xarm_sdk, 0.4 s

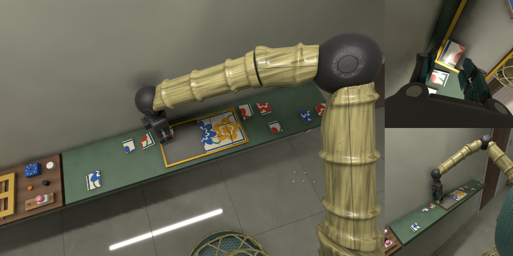R 702 40 54, 0 1 -100, -100 -10 0, 58. Base. Camera 320 42 856, 39 -13 -91, -39 -92 -4
arm.set_servo_cartesian([702.3, 40.4, 53.7, -179.9, 0.3, -84.5])
arm.set_gripper_position(441)
base.move(0.0, 0.0, 0.0)

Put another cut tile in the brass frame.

arm.set_servo_cartesian([703.1, 61.8, 62.9, -180.0, 0.0, -59.5])
